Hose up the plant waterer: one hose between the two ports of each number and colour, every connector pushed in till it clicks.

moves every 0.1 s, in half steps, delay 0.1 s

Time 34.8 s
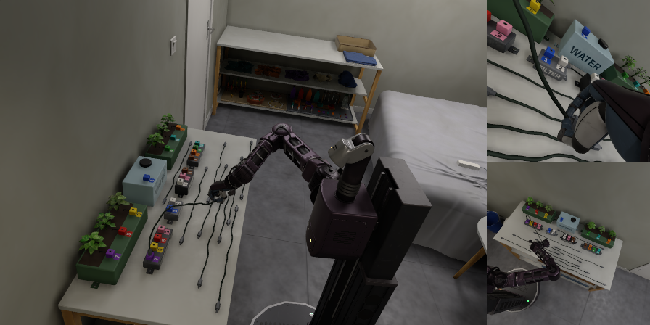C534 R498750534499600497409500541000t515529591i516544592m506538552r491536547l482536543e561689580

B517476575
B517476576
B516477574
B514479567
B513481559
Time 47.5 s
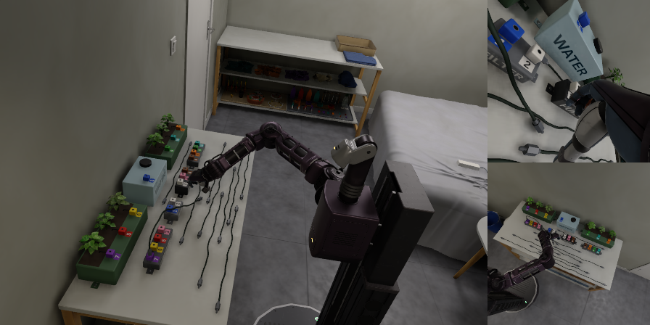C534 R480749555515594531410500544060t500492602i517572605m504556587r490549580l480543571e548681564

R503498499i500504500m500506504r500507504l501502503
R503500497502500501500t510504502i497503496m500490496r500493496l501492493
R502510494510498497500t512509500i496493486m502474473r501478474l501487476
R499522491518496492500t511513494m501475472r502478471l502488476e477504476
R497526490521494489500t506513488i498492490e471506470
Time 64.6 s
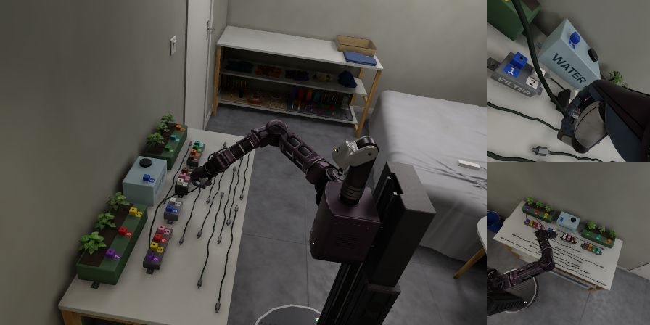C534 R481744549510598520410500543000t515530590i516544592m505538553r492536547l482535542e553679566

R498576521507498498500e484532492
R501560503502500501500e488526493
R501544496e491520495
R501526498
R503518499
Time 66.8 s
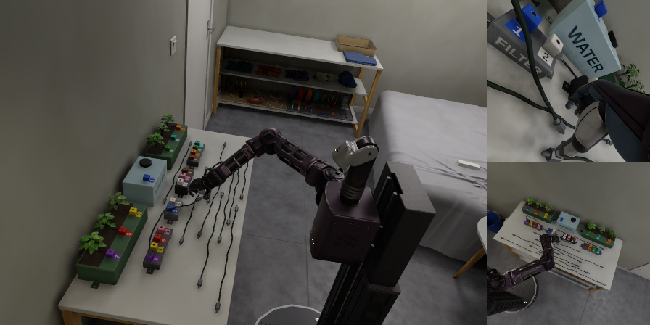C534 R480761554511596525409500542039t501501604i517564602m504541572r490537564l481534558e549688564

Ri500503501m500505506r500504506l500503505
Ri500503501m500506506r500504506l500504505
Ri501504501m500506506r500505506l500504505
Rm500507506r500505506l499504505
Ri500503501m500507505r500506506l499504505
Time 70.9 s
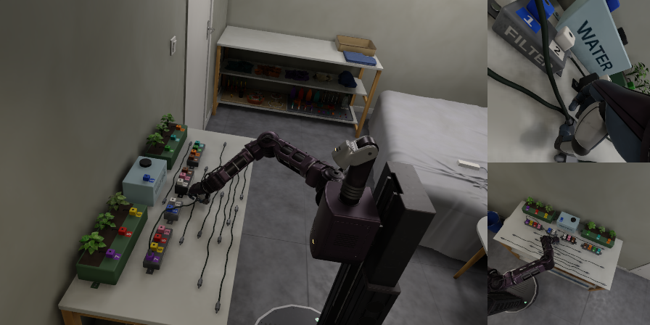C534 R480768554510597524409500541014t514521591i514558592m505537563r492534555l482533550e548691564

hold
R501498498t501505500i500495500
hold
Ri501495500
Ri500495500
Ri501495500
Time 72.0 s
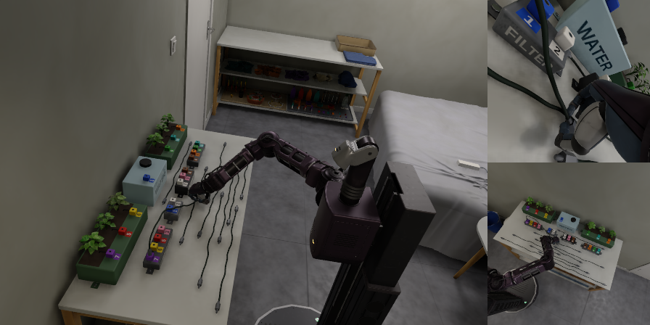C534 R480767554510597524409500541006t515523591i516547592m505537563r492534555l482533550e548691564

Rt501509497i501495496m500500498r500500499l500500499
Rt500505500i500498500m500500499r499500500l500499500
Rt500504501l500500501
Rt500504499i500496499l501500500
Rt501512494i502489493m500500498r500500498l500500498
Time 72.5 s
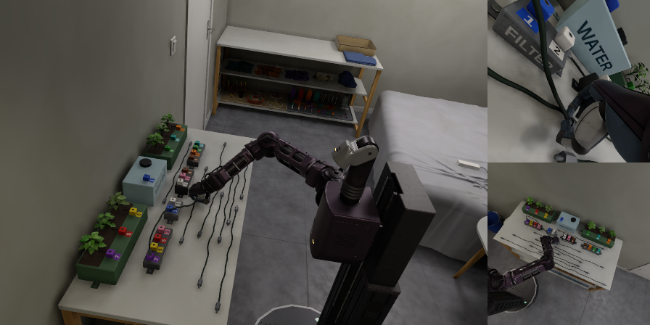C534 R480767554510597524409500541001t515527590i516544591m505537562r492534555l482533550e548691564

Rt502518489i504484487m500500497l501500498
R501490498t502518490i504484488l501500498
R501474498m500500497r500500498l501500498
R494454487497500501500r500500498
R482440469492500503500m500500497r500500498l500500498
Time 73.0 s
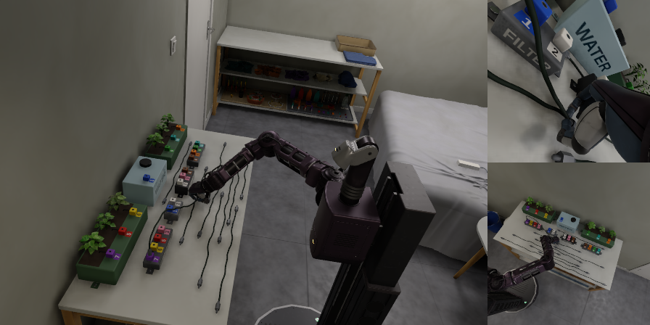C534 R480765554510597524409500541000t515528590i516542591m505537559r492534553l483533548e549691564

R489436457487502506500r500500498l500500498
R517440451482504508500m500500497r500500498
R555454457479504509500
R589474470481502510500m500500498r500501498l500501498
R606490481481504510500e583504558
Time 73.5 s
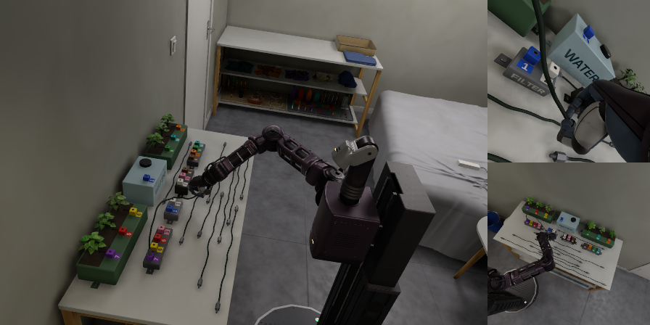C534 R480753545506599514409500542000t515528590i516542591m506537555r492533550l482533545e553685567

R610498487479504509500e591508554
R601498488480502507500m500501499r500501499l500501499
R580498488485502505500
R550498492490502503500
R523500496
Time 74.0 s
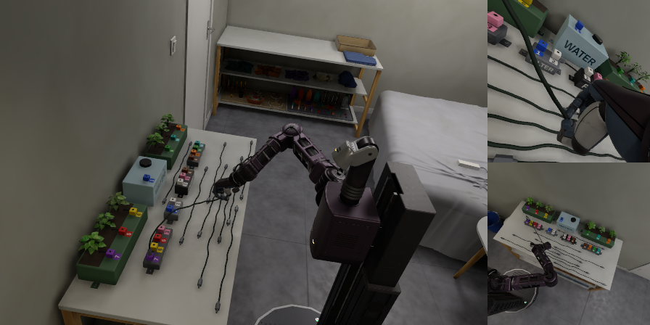C534 R506750541497600496410499545000t515528590i516542591m506538553r492535548l482534543e573687579

Rr500501499
R501502498
hold
R501500498l500501500
hold
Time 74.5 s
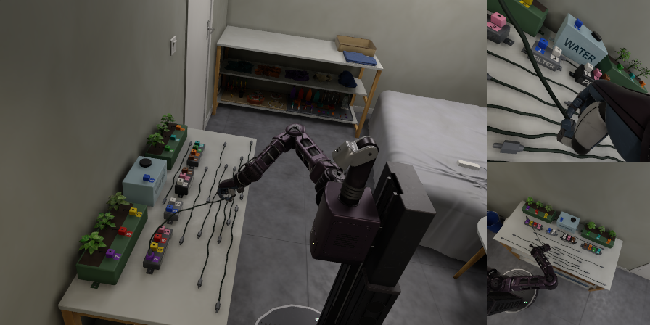C534 R509750540497600494411500545000t515528590i516542591m506538553r492536547l482535543e576688580

hold
B500500501
B502497508
B504493521
B508488536
B511484550
B514480562
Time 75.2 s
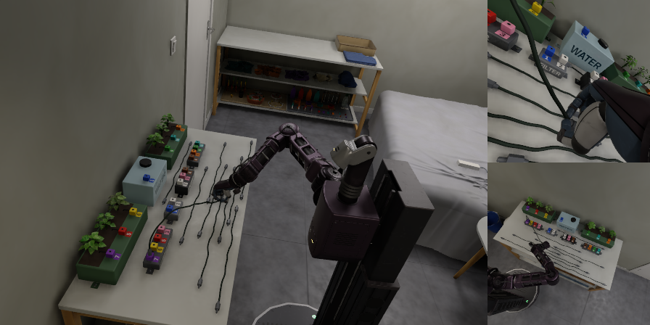C534 R502750536497600494408500539000t515528590i516542591m506538553r492536547l482535543e568688581

B515478570
B517476575
B517476574
B516477572
B515479566
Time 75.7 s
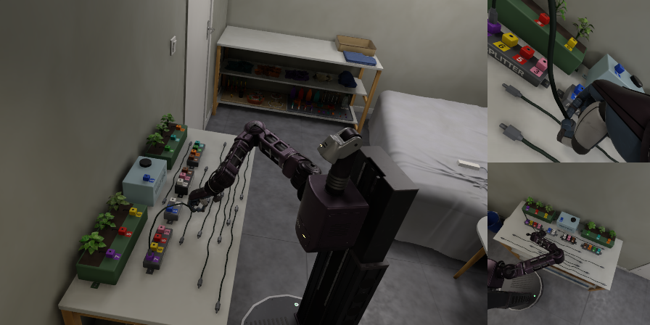C534 R479750516499600493401500514000t515528590i516542591m506538553r492536547l482535543e533688577

B513482558
B510486546
B507490533
B503495517
hold
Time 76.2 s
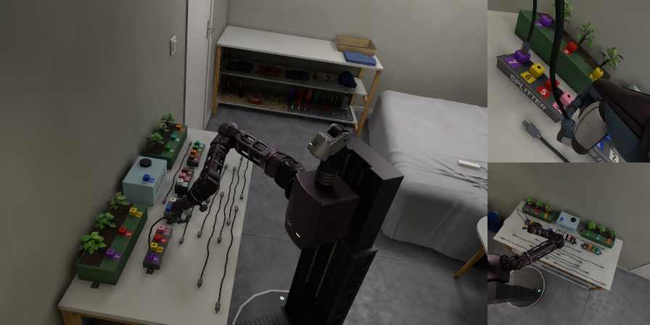C534 R468750500500600494400500496000t515528590i516542591m506538553r492536547l482535543e508688568

hold
hold
hold
hold
hold
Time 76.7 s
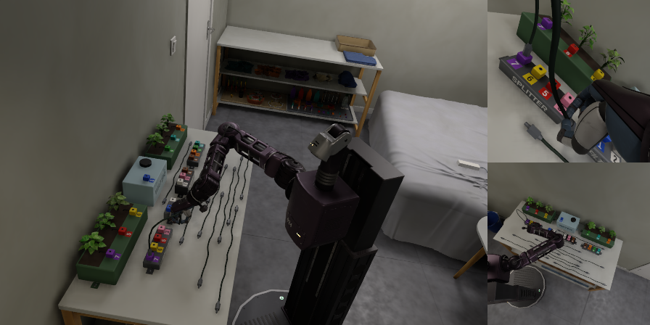C534 R468750500500600493400500496000t515528590i516542591m506538553r492536547l482535543e507688568

hold
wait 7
R501476498492502499500
R500450500483502500500
R497420501472504500500
R492406499466504500500
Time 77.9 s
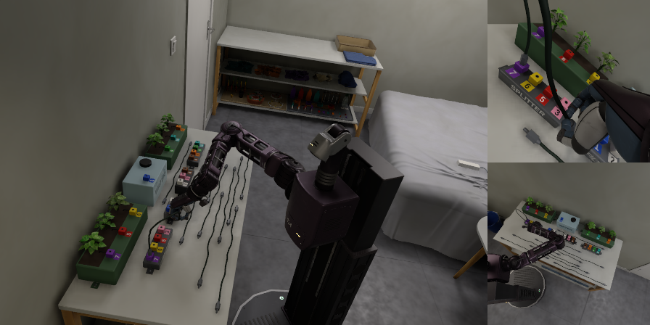C534 R468744500500599486400500497000t515528590i516542591m506538553r492536547l482535543e509688570

R468408488461506500500
R443426476460506499500
R419456465460506499500
R409482458461506500500e470494471
R403498456461506502500e463492462
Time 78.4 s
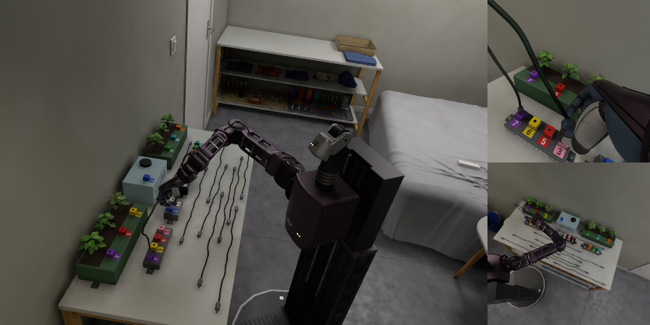C534 R455726494499589454400500502000t515528590i516542591m506538553r492536547l482535543e513686574

R402504454461506502500e459498456
R401506455460506504500
R403506456462506505500
R401506455462506505500
R405508451463506503500
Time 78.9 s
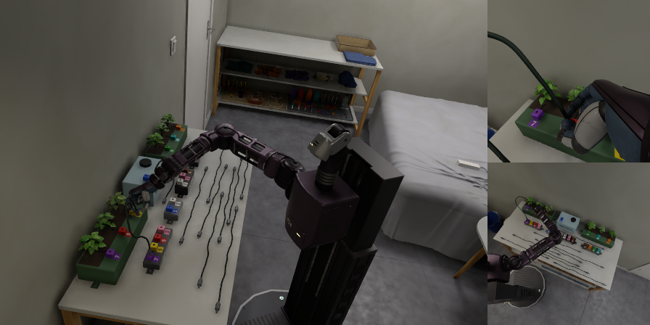C534 R430725482496568427400500506000t515528590i516542591m506538553r492536547l482535543e503687562

R415516442466506504500
R429526434475506503500
R455534438486504503500e471532426
R480534447e481516443
R493534463e487510461
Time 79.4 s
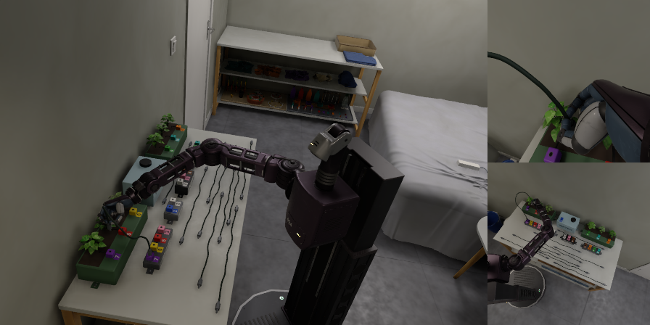C534 R412728467491550414401500510000t515528590i516542591m506538553r492536547l482535542e492694543

R498534471e494514476
hold
R505526493
hold
hold
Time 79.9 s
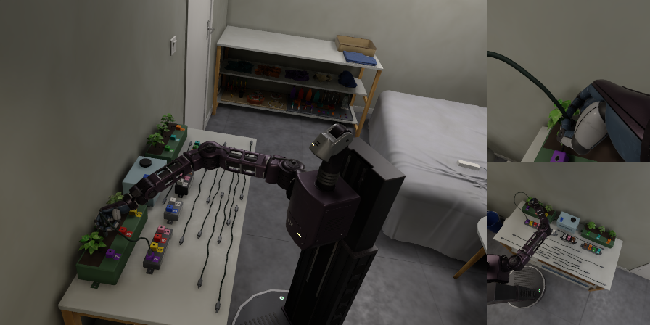C534 R411730463490551415401498511000t515528590i516542591m506538553r492536547l482536543e490694537

hold
R504506500
R505496498
R514498491495500496500e506540517
R519498495497508497500e512560524
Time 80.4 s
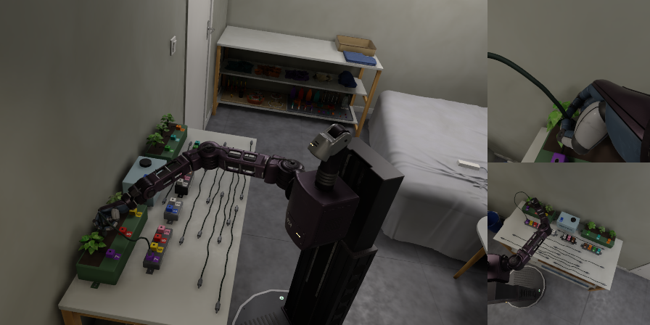C534 R410730463490551415401499511000t515528590i516542591m506538553r492536547l482536543e490694537

R516496504498514499500t502515492i503486490e514554525
R513496505497518501500t502516491e509530516
R519500496499520502500i503485489
R523500496499524502500t502517491
R524500499499524502500
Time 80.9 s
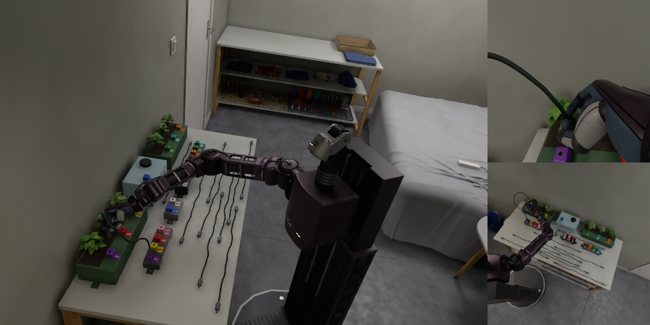C534 R413730463481551416403501522000t515528590i516542591m506538553r492536547l482536543e493705542

R520500499499520502500t502517490i503485488
R511500498499512502500t502518490i503484488
hold
hold
hold
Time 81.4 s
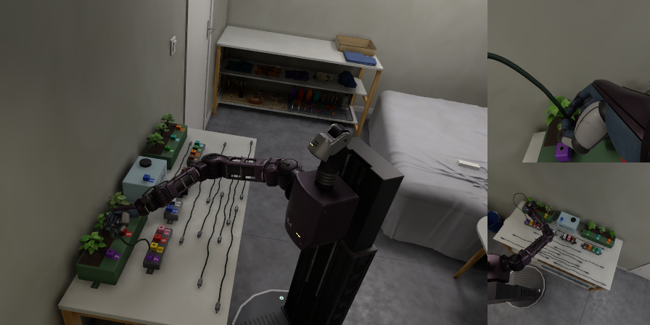C534 R416731463469550419407500536000t515528591i516543592m506538553r492536547l482536543e494710543

hold
R502504484494500500500
R501510468487500499500
R504514463487500499500
R504514467489500500500
R503514475491500501500
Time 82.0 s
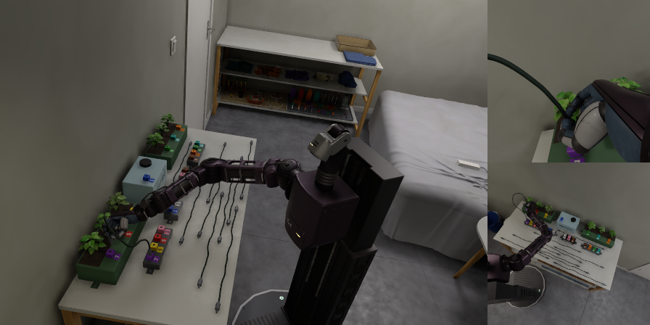C534 R416733457469544416407503536000t515528591i516543592m506538553r492536547l482536543e494713539

R504512484493500502500
R504508491
hold
hold
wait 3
R503498499504500501500
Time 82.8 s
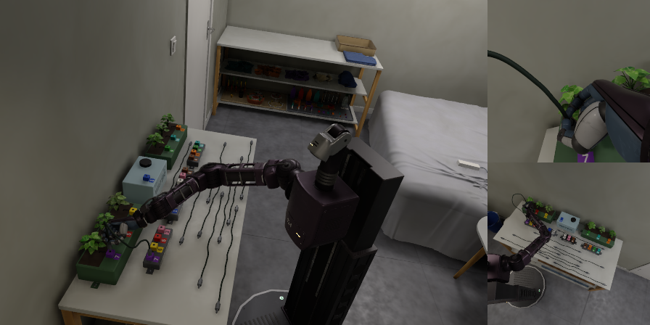C534 R417735454469541414407504535000t515528591i516543592m506538553r492536547l482536543e494717536

R503500499506500502500
R503502499
R503506499
R503510499
R503512499
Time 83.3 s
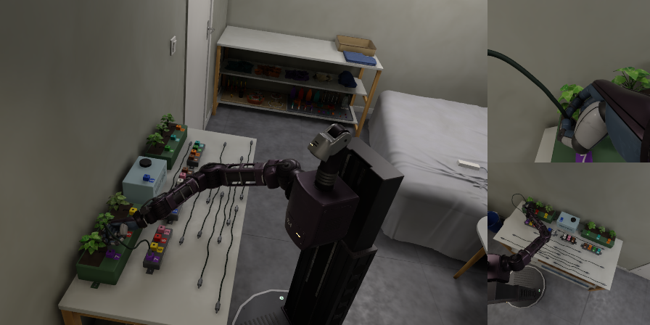C534 R417736454469543415407502536000t515528591i516543592m506538553r492536547l482536543e494717536

R503512499
R503516499
hold
R500516500
hold
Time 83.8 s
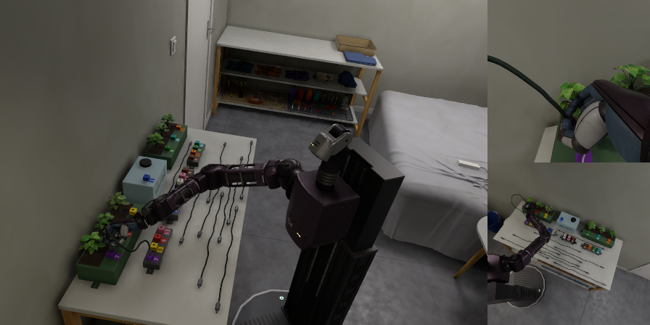C534 R417737454469542415406502535000t515529590i516543591m506538553r492536547l482536543e494718535

hold
hold
R500504500
R500494500e495486502
R498488499
R501484498
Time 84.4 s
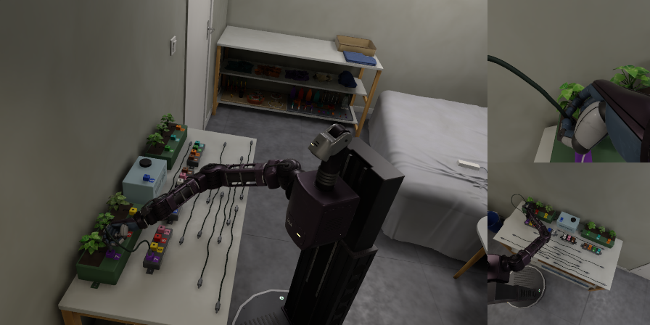C534 R417737454469542415407502535000t515529590i516543591m506538553r492536547l482536543e494717536

R503486499
R504492500t502516491i503485489
Rt501511495i502489493m500500499
Rt501509496i502491495
hold
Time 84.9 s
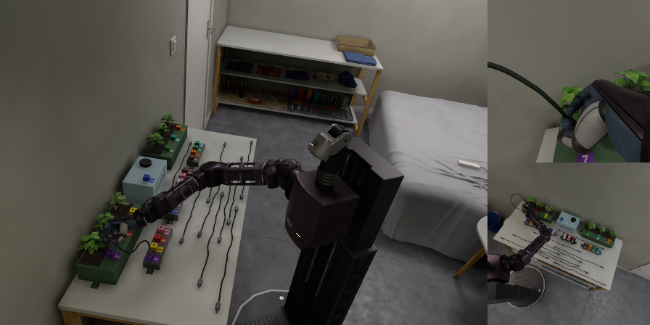C534 R417734454469543415407502535000t514529590i516543592m506538553r492536547l482536543e494716536

hold
hold
hold
R501500498494500500500
R501502498487502501500t501510495i502490493
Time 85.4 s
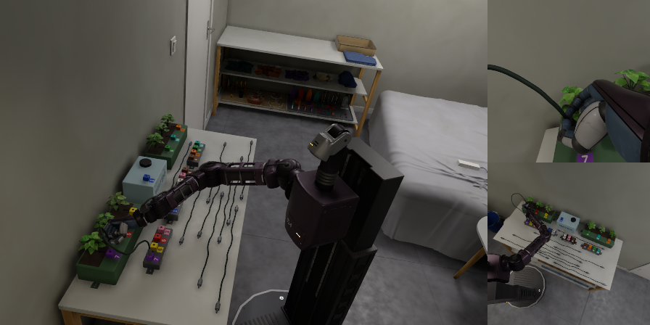C534 R417734454469542415407502535000t514528591i516543592m506538552r492536547l482536543e494716536

R503506499487502501500m500500501
R503506499490500503500t501511495
R503506499
R503506499
R503508499
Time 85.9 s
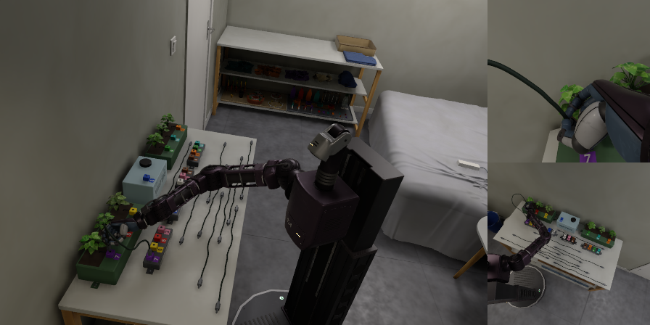C534 R416736454468535412407504536000t514528591i516543592m506538553r492536547l482536543e495720536

R503510499
R503514499
R503518499t501513494i502488492
Rt502514492i503487490
Rt502516491i503485489
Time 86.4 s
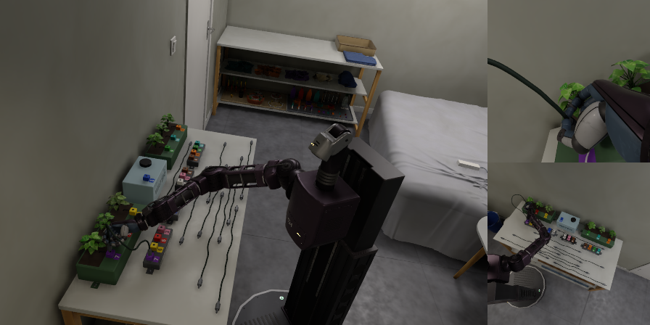C534 R417737454468534412406504535000t514528590i516542592m506538553r492536547l482536543e496721536

Rt502517490i503484488
Rt502518490
hold
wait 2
R498506499
R498496499
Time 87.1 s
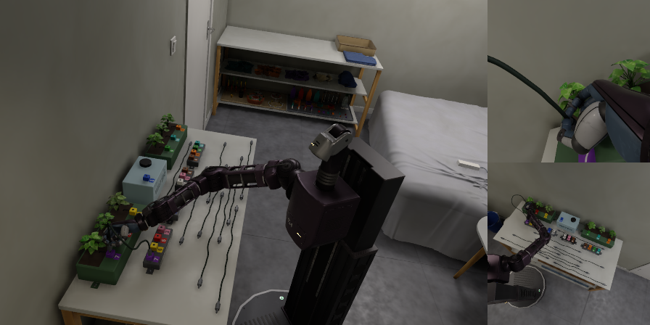C534 R417737454468534412406504535000t515528590i516542591m506538553r492536547l482536543e496721536

R498490499
R500484500
R503486499
Rt502516491i503485489
Rt501511495i502490493m500500499
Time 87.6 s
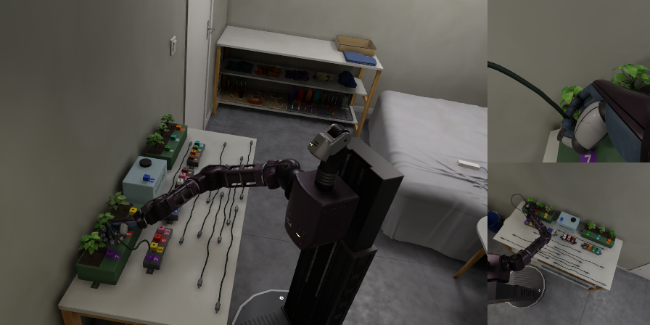C534 R416735454468535412407504536000t514529590i516542591m506538553r492536547l482536543e495720536

Rt501509496i501491495
hold
R503498499
hold
hold
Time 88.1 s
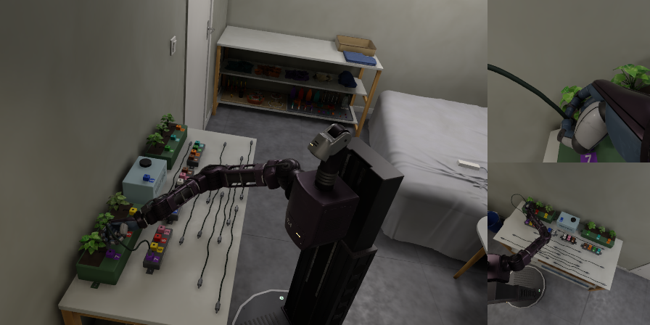C534 R416735454468535412407504536000t514528591i517542592m506538552r492536547l482536543e495720536

hold
hold
R501500496498500493500
R501502496499500485500
R501504496499500485500
R501502498500500489500
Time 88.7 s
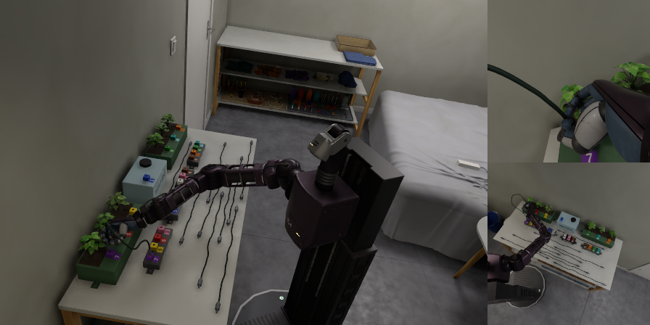C534 R416735454469535412407507536000t514528591i517542592m506538552r492536547l482536543e494718536

R503506499
R503506499
R503508499
R503510499
R503516499t501511495i501490493m500500501
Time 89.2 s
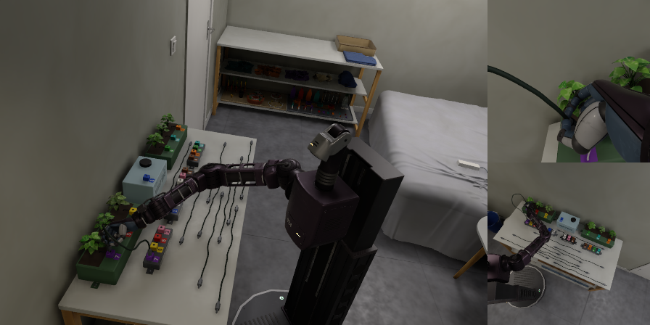C534 R416737454472537412407514535000t514528591i517542592m506538552r492536547l482536543e494717535

R501520498t502513494i502489492
Rt502514493i502487491
Rt502516492i503486490
Rt502518491i503485489
Ri504484488
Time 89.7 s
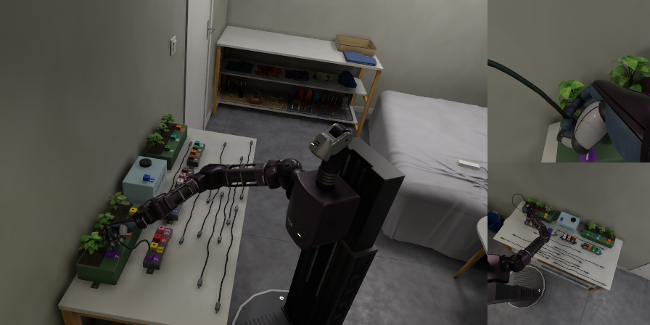C534 R417737454471536411407513535000t515528590i516542591m506538553r492536547l482536543e494718535

R501518498
R501512498e499496502
R501502498
R499494497
R499488497
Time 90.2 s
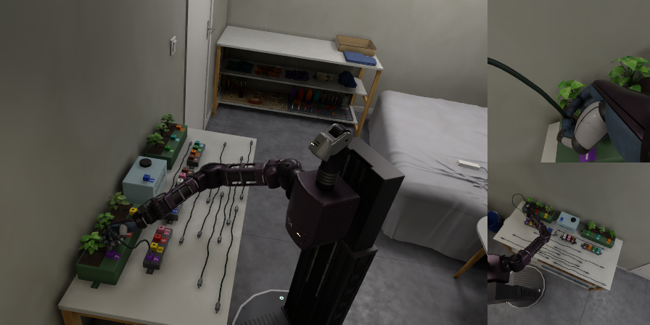C534 R417737454471537411407513535000t515528590i516542591m506538553r492536547l482536543e494717535

R501486498
Rt503518490
hold
hold
hold
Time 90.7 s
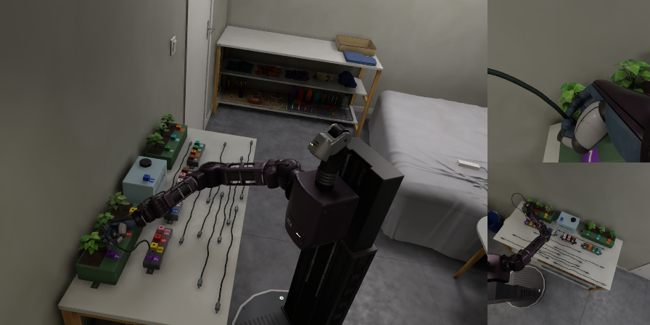C534 R416735454472537412407514535000t514528590i516542592m506538553r492536547l482536543e494716536

R503502503497500501500
R504506506497500503500
R505508504497500503500
R504508501
R503510499
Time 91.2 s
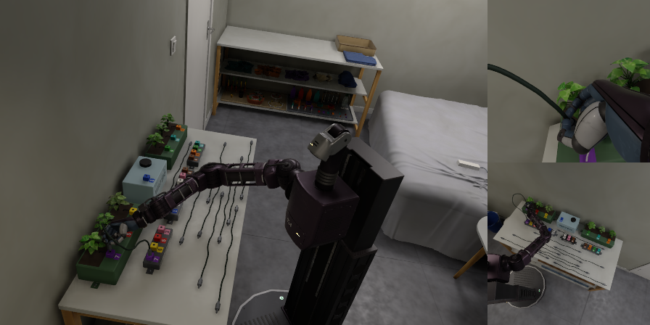C534 R417736455471535411407513535000t514528590i516542592m506538553r492536547l482536543e494717536

R503512499
R503514499
R503518499
hold
hold
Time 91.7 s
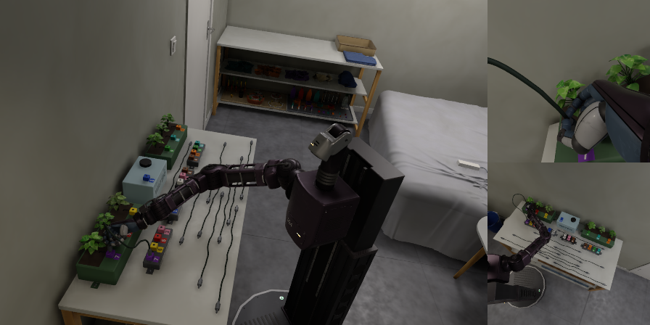C534 R417738455471534411407513535000t514528590i516542592m506538553r492536547l482536543e495719536

hold
R501510498
hold
R499512497
R499516497
R497520497
